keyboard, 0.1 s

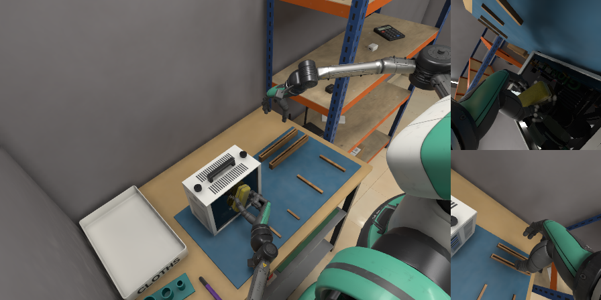R 116 669 798, 1 100 -1, -65 1 76, 62, tips 15 8 124, 24 85 126, 7 85 125, -10 41 66, -22 39 59. L -17 826 556, -63 -13 77, -70 -34 -63, 33, tips 14 -20 124, 24 -68 125, 6 -69 124, -10 -43 56, -22 -42 51. Base. Camera 957, -7 72 69, 100 10 0

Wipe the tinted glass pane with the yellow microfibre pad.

R> x1 L> d9 w9 x14
